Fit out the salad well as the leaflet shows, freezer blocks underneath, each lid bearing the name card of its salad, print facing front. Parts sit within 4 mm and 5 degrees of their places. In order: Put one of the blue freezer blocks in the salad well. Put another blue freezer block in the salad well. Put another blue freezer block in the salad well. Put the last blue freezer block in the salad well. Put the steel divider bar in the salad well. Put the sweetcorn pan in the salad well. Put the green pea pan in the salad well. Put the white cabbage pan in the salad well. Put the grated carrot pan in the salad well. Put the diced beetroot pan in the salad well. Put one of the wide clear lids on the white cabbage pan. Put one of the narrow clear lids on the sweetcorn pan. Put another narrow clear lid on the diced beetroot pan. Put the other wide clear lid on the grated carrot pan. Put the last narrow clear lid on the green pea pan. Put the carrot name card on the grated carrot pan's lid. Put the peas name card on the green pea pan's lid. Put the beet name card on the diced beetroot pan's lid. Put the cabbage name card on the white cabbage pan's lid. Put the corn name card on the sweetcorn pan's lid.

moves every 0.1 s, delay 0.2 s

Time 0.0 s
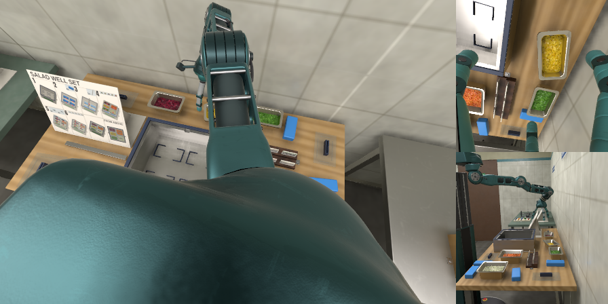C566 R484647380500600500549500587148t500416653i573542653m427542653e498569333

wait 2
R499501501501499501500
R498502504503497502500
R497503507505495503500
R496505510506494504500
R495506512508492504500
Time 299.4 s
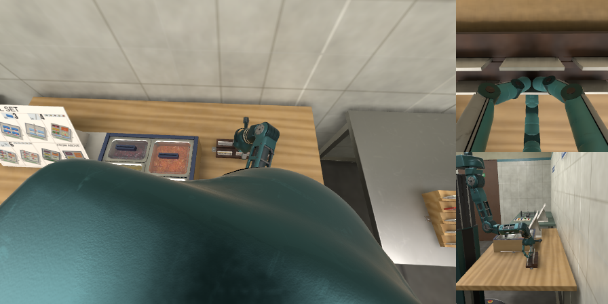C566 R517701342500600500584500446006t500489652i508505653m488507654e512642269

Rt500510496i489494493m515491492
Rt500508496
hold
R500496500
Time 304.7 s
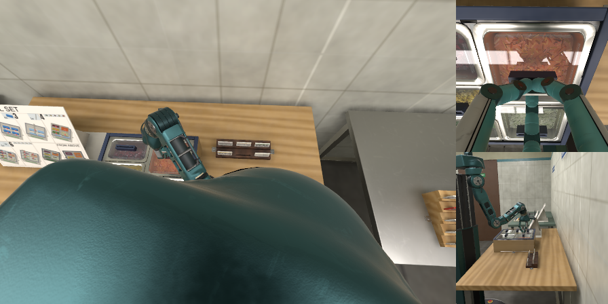C566 R441670329499600493585497447001t500493652i506504652m490506653e489640273

Rt500489501i511506501m494504499
Rt500494501i507504501m495503501
Rt500498500i502501500m498501500
hold
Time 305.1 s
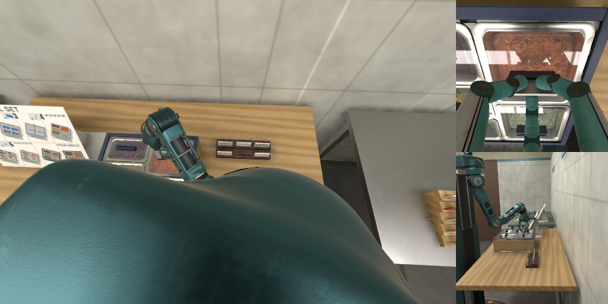C566 R441670329499600493585497447018t500482652i515509652m485509652e489640273

R500495500t500501500
R500486500
R504476504
R512469510
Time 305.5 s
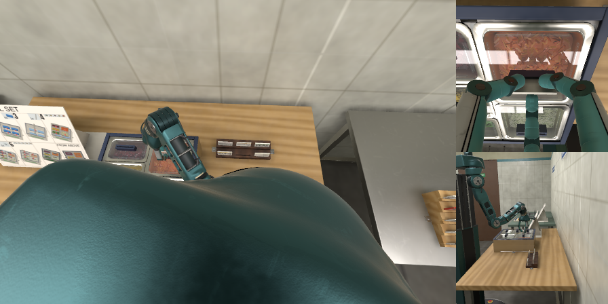C566 R441669329499600493585497447022t500480652i517510652m483510652e489640274

R523475519
R534491527501500499500
R542506530
R545512530501500500500
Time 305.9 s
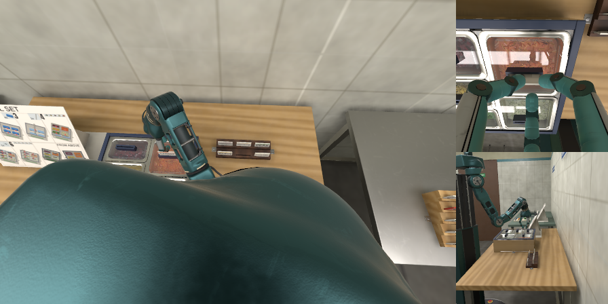C566 R447659334499600493585497447022t500481652i517510652m483510652e489637279

R547514527
R548515524501501500500
R549515520502501499500
R550515518
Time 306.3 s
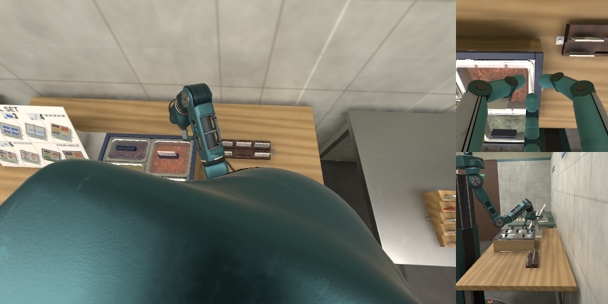C566 R466663346499600494585498447022t500481652i517510652m483510652e495637283

R551515515
R551514513501500500500
R552514510502500500500
R553514508
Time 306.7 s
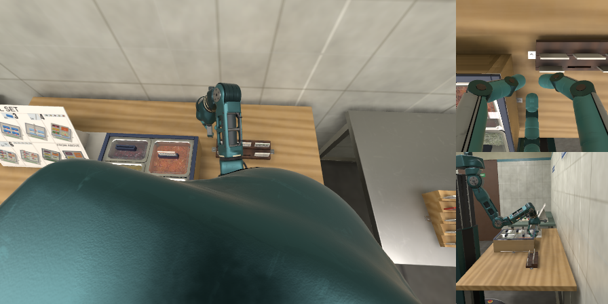C566 R486670353499600496584498446022t500481652i517510652m483510652e503637285

R553514504501500499500
R553514501501500499500
R553514498
R553514496501500499500
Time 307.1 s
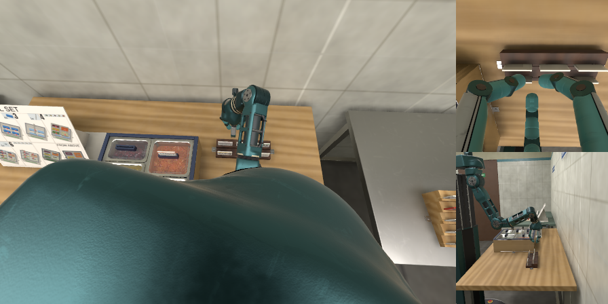C566 R508675356499600498584499446022t500481652i517510652m483510652e511637285

R550513494502500499500
R546512492
R537509492
R526507493
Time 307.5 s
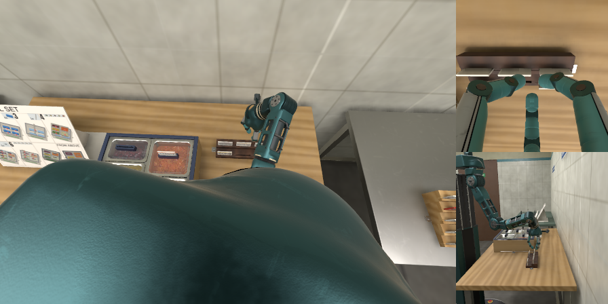C566 R529681354500600500584500446022t500481652i517510652m483510652e519636284

R514504495
R506502498
hold
hold
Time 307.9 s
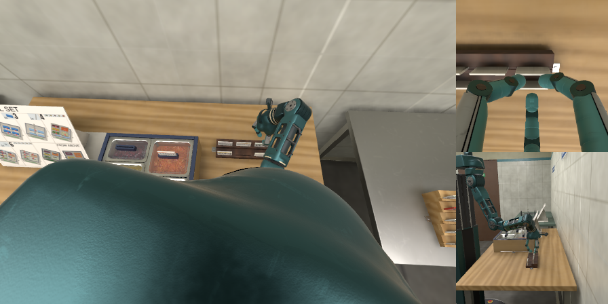C566 R538684351500600500584500446022t500481652i517510652m483510652e524635284

hold
R500509500
R500518500501501500500
R500527499
R500528499
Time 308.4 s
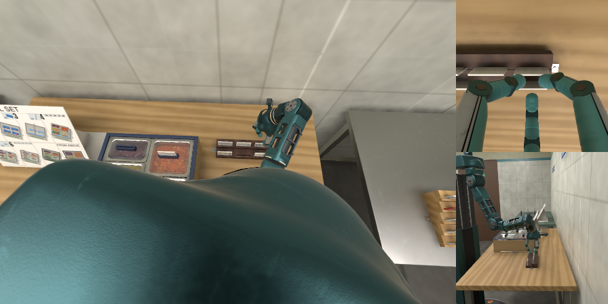C566 R539685351500600500584500446022t500481652i517510652m483510652e524635284

R500524499
R500517500
hold
R500502500
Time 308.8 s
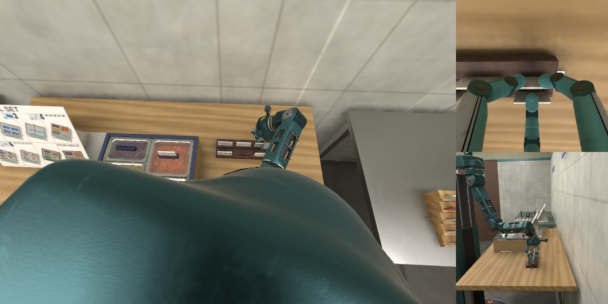C566 R539695351500600500584500445022t500481652i517510652m483510652e523636283

hold
hold
Rt500505500i496498500m503498500
hold
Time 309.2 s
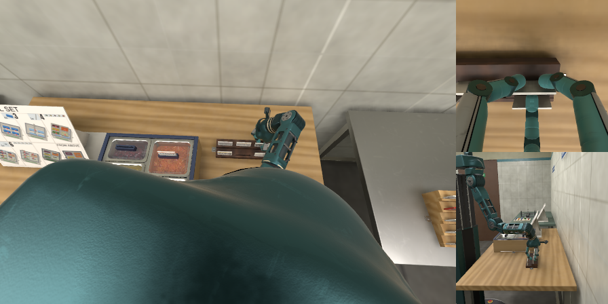C566 R539697351500600501584500445022t500481652i517510652m483510652e523636282

Rt500505500i496498500
Rt500505500i496498500m503498500
Rt500505500i496498500m503498500
Rt500505500i496498500m503498500
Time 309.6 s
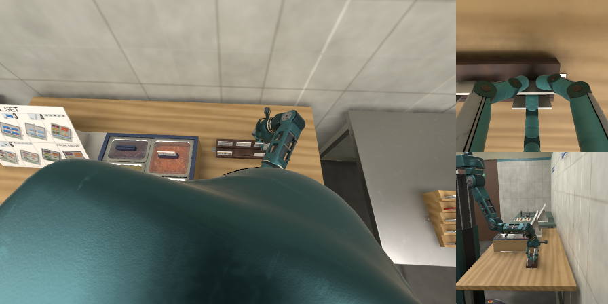C566 R539697351500600501584500445014t500486653i513508652m486508652e523636282

Rt500505500i496497500m504498500
Rt500501500i496497500m499500500
Ri495497500
Rt500502499i498499499m502499499
